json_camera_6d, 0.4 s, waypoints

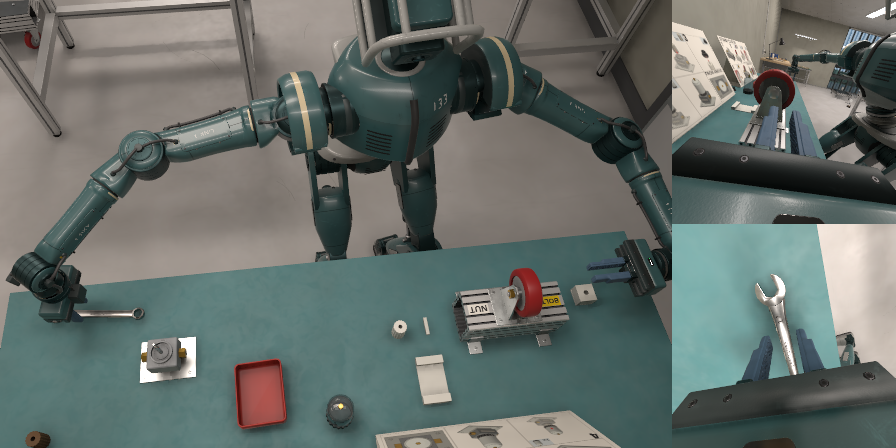R -573 189 1211, -2 47 88, 0 -88 47, 34. L 538 100 1123, -99 10 -10, -14 -87 48, 17. Base. Camera 1204, 2 -47 -88
{"right": {"position": [-0.573, 0.189, 1.211], "rotation": [-1.000, -0.006, -0.020, -0.004, -0.882, 0.471], "gripper": 0.034}, "left": {"position": [0.538, 0.100, 1.123], "rotation": [0.042, -0.491, -0.870, -0.135, -0.866, 0.482], "gripper": 0.017}, "base": [0.000, 0.000, 0.000]}

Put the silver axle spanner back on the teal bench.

{"right": {"position": [-0.573, 0.151, 1.149], "rotation": [-1.000, -0.007, -0.022, -0.004, -0.882, 0.471], "gripper": 0.034}, "left": {"position": [0.539, 0.100, 1.123], "rotation": [0.042, -0.491, -0.870, -0.135, -0.865, 0.482], "gripper": 0.017}, "base": [0.000, 0.000, 0.000]}
